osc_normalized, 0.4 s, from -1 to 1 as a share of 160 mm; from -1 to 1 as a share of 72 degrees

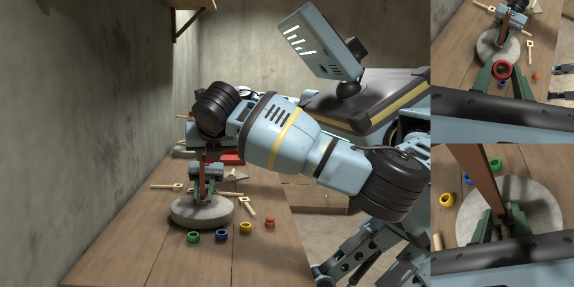R 578 -36 835, 24 75 -62, 95 -30 0, 32. L 588 147 1020, -5 -76 -65, -100 6 0, 33. Base. Camera 705 884 1225, -17 -96 -23, -98 18 0

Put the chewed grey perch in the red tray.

[0.000, -0.001, 0.399, -0.005, 0.005, 0.000, 0.58, 0.000, 0.000, 0.000, 0.000, 0.000, 0.000, 0.53, 0.000, 0.000, 0.000]
